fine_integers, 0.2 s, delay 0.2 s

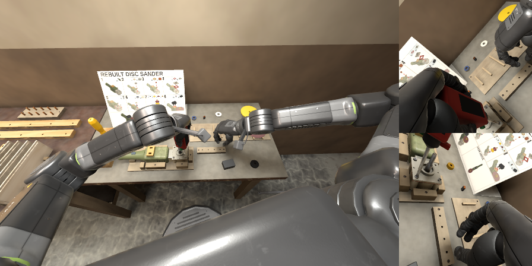R 357 -221 112, 0 0 -100, 82 57 1, 13, tips 15 33 125, 24 61 126, 7 61 125, -9 41 66, -21 39 59. L 353 -56 220, 2 1 -100, -86 51 -1, 36, tips 10 -20 124, 21 -70 125, 5 -72 126, -13 -72 121, -28 -67 109. Base. Head -17 53. Camera 65 -24 641, 56 -18 -81, -30 -95 0
35689,-22091,11250,14504,27859,88,1292,1499,3298,12469,2371,6074,12600,676,6108,12543,-948,4079,6600,-2139,3896,5948,35262,-5551,22036,-15401,27171,13,3588,953,-2024,12379,2051,-7017,12524,502,-7206,12559,-1281,-7193,12130,-2767,-6719,10903,0,0,0,-3036,9335

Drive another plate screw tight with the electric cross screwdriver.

35688,-22095,11247,14507,27850,84,1328,1504,3315,12471,2371,6132,12602,675,6113,12540,-949,4081,6611,-2119,3896,5927,35288,-5572,22305,-16074,26786,37,2047,1729,-5720,11088,2044,-5191,12011,500,-6119,12251,-1198,-6324,11877,-2762,-6716,10905,-6,10,3,-3027,9326
